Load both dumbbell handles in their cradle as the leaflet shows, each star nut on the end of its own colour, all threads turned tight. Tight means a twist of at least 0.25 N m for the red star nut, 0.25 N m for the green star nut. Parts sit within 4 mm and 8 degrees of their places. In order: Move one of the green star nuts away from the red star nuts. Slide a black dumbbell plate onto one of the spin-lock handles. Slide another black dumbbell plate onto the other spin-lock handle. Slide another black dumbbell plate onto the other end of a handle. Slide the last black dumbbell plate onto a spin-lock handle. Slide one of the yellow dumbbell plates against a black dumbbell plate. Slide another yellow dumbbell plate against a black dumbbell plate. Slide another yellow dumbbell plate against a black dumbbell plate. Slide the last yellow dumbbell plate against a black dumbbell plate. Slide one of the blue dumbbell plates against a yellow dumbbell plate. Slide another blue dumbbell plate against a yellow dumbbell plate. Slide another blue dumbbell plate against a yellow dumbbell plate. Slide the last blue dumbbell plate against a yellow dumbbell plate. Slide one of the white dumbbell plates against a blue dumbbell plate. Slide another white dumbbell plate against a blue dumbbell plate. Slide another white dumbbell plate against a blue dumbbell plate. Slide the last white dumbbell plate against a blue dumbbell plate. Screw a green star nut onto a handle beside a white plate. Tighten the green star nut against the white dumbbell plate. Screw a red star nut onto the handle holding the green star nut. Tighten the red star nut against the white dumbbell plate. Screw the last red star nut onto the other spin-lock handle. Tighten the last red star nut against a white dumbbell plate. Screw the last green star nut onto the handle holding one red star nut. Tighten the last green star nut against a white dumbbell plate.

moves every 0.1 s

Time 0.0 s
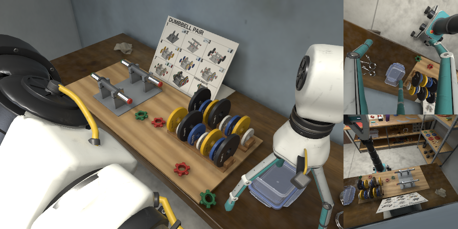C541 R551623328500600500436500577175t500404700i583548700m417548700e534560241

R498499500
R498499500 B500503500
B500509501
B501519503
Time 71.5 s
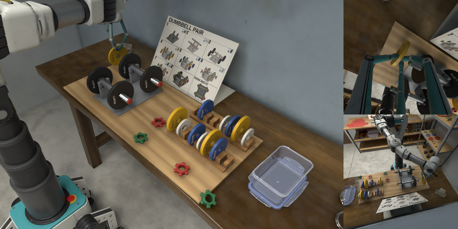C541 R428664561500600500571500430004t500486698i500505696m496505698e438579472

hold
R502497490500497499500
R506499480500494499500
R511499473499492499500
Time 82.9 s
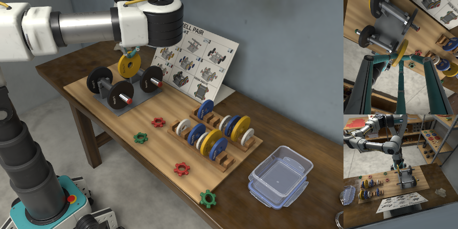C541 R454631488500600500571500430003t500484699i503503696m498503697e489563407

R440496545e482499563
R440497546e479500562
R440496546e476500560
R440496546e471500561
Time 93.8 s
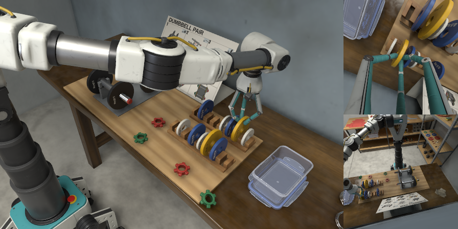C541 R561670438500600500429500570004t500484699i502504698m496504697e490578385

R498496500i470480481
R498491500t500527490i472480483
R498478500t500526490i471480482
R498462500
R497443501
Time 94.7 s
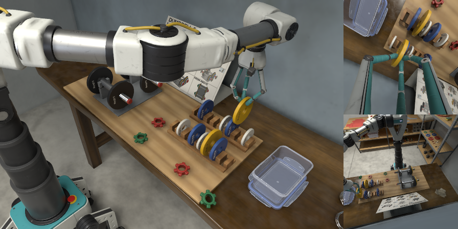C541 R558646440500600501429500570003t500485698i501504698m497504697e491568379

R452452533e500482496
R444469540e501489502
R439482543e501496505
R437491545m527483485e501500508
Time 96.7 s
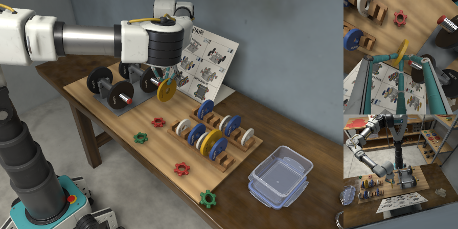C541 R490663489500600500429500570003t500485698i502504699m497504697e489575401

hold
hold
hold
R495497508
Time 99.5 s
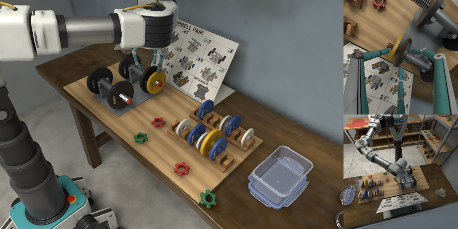C541 R474659510500600499429500570072t500455700i535521700m465521699e484575423

R496531502t500503500i501500500
R493525505t500503500
R489516510
R485507514t500503500
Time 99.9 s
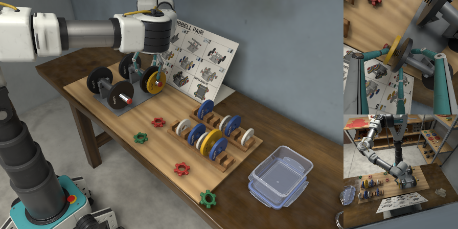C541 R473668511500600499429501571073t500455700i536521700m464521699e482579425

R483502515t500505499
R490500508t500506499
R500499499
R503499495t500505500
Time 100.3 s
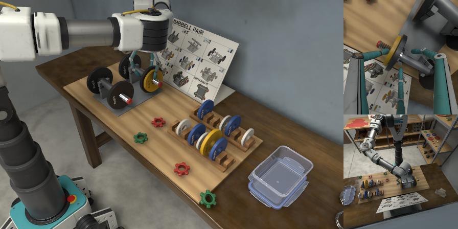C541 R470669514500600499429501570071t500457699i536521700m464521699e481580428

hold
hold
hold
hold
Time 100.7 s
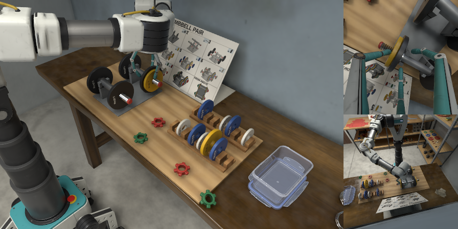C541 R470669514500600500429500570068t500461699i536521700m464521699e481580427

R499487500t500499500
R500475499t500504500i497498500m502498500
R502462495t500509500i493496500m507496500
R506457488t500512500i489494500m510494500
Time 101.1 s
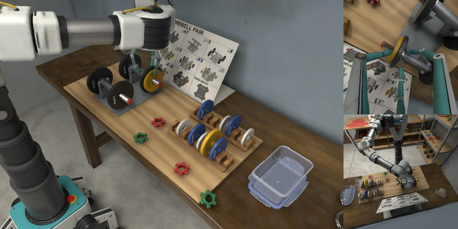C541 R471662513500600500429500570058t500466700i531518700m469518700e482577426

R515464474t500498500i489494500m510494500
R524474460i489494500m510494500e516485457
R535487443t500502500i499499500m501500500e518488440
R542493432t500514498i494496497m506496498e517491429
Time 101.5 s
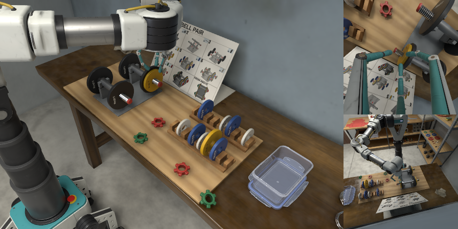C541 R480654500500600500429500570043t500468700i522513700m477513699e487572415

R546497424t500501500i497498500m502499500
R548498421t500500501m503498500
R549499420t500503501i498499501m502499501
R548499420t500512500m503498500
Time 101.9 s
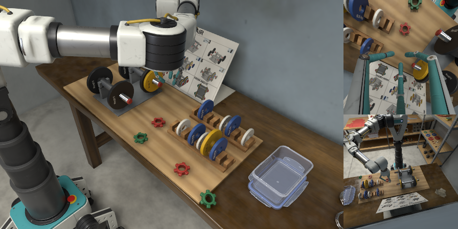C541 R496654476500600500429500570031t500474700i517510700m482510699e491571390

R548499421t500510497i486492495m513492496
R548498421t500501500i499500500m501500500
R549498421t500503500i498499500m502499500
R549498420t500500501i507504502m494504502e485493439
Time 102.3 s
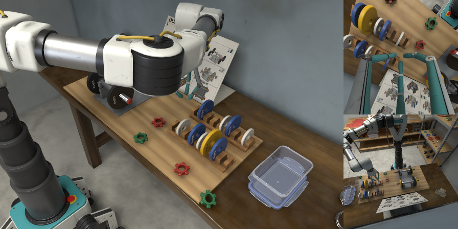C541 R512654451500600500429500570019t500481699i512507698m487508698e489570368

R548498421i504502501m497502501
R547499424
R541503433
R533509444
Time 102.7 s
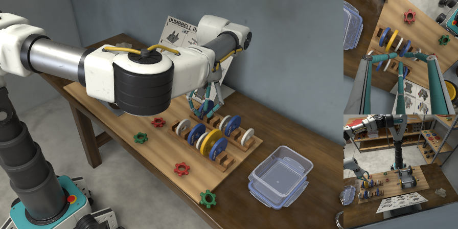C541 R527655428499600500429500570025t500481699i516509699m484510699e484568352

R523517462500500499500
R513522477
R506519489
hold
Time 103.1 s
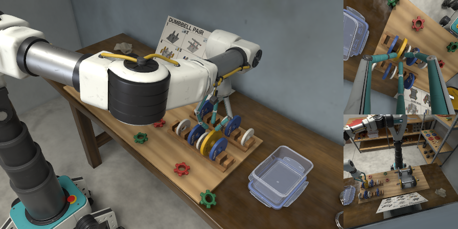C541 R532661420500600500429500570025t500481699i516509699m484510699e482569348

hold
hold
hold
R498507500
R498515501t500502500i498499500m502499500
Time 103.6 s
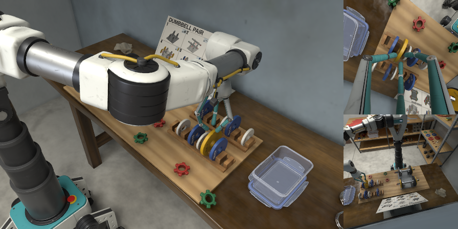C541 R532662420500600500429500570025t500481699i516509699m484510699e482570348

R497522501t500504500i496498500m504498500
R498523501m504498500
R497517501t500504500i496498500m504498500
R498509500t500499500i496497500m504497500
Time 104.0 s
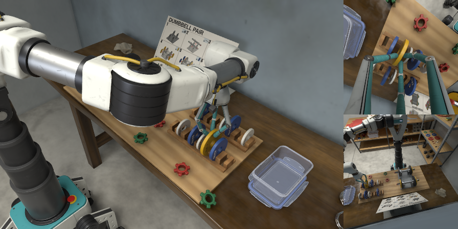C541 R532669420500600500429500570016t500484699i512507699m488508699e483572349

R498503500i496497500m504497500
Ri496497500m499500500
Ri496497500
Ri495497500
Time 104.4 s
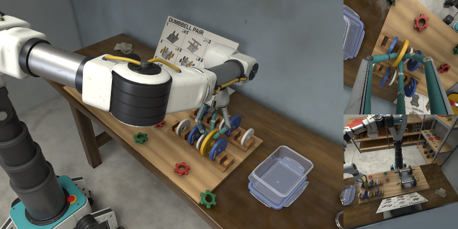C541 R532670420500600500429500570014t500483699i508506700m489507699e483572349

Ri495496499
Ri498498499m501499500
Rt500510497i487491494m513492495
Rt500521492i475484486m525485488
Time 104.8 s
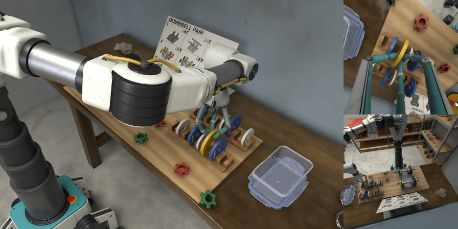C541 R532670420500600500429500570009t500483699i504505699m492505699e483572349

Rt500527489i469479481m530482484
R499496500i471480482m528483484
R498491501i470480481m528483484
R498480501i472480482
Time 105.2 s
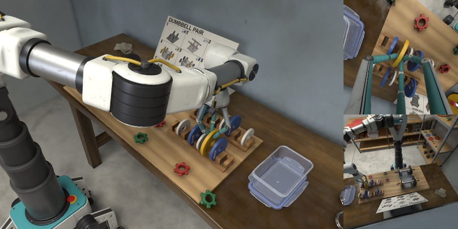C541 R532670420500600500429500570004t500485698i501504698m496504697e483572349

R498466501
R495448502t500526490
R490437505
R479431511
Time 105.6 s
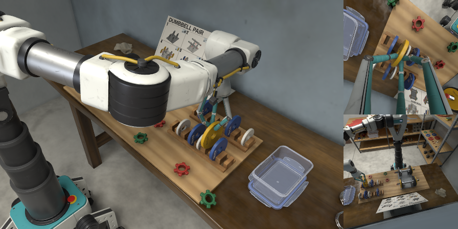C541 R531658421500600500429500570003t500485698i501504698m496504697e482569347

R467436517e499485496
R454450525e500488499
R445465530e502493504
R438480533e504495508
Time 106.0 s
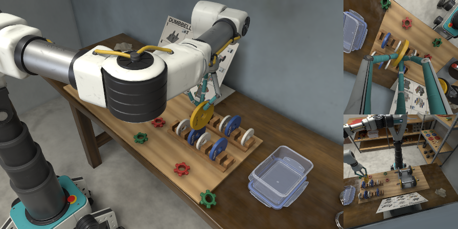C541 R519642427501600500429500570003t500485698i501504698m496504697e482565346

R435488535m526483485
R433494536
R433496536
R433496536
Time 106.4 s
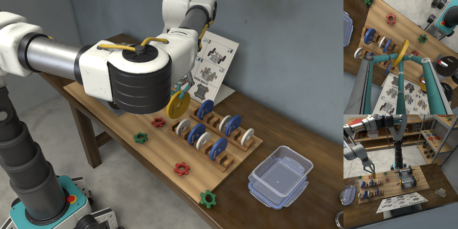C541 R499640438501600500429501570003t500485698i500504698m496504697e484565351

R433497536
R434499535
R434503535e512503535
R438512533e511505538
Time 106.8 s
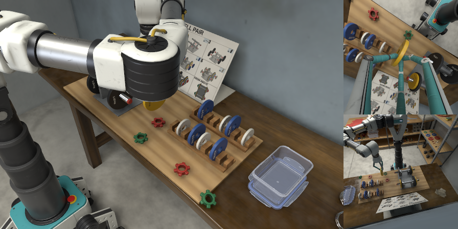C541 R479641449501600500429501570004t500485698i501504699m496504697e487566361

R442524531e509511540
R453539525e506517535
R464550518e503523527
R478550510e501520515
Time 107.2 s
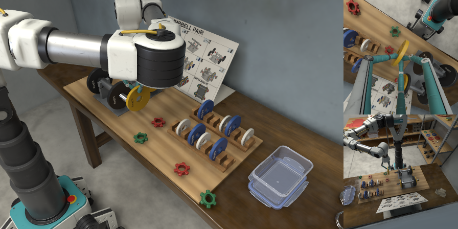C541 R463652458501600500429501570004t500485698i501504699m496504697e490570375

R488541505
R494525501
R497511500
hold
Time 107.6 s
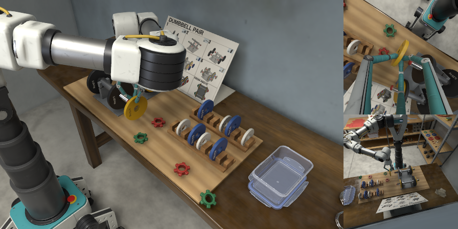C541 R460663459500600500429500570004t500485698i501504698m496504697e490575377

hold
hold
hold
R495498508500499500500
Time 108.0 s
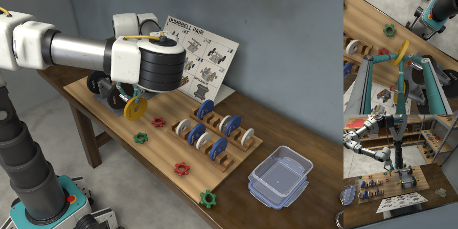C541 R460664459500600500429500570003t500485698i501504698m496504697e490575377

R492499516500498500500
R489500524
R487500527500498500500
R486499523
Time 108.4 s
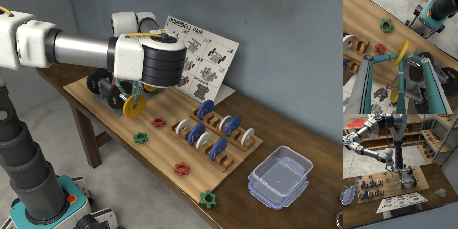C541 R458665465500600500428500569003t500485698i501504698m496504697e490576384

R486498519500499499500
R487497514500499499500
R488497512
R486497513
